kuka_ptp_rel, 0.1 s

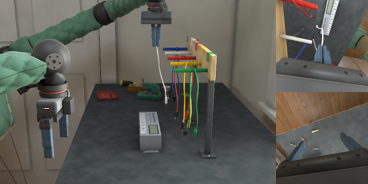R joints 143 84 -126 113 -79 104 -152, 593 -583 173, 0 0 -100, 0 100 0, 110. L joints 115 18 -90 77 -68 102 -23, 817 -40 338, -1 0 -100, -100 -10 1, 2. Torso joints 456. Camera 856 -1351 528, -8 96 -28, 100 8 -1

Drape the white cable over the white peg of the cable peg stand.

L: PTP_REL {A1 -0.47, A2 -0.90, A3 -0.26, A4 -2.82, A5 -0.73, A6 0.18, A7 -2.02}
L: GRIP(0.2)
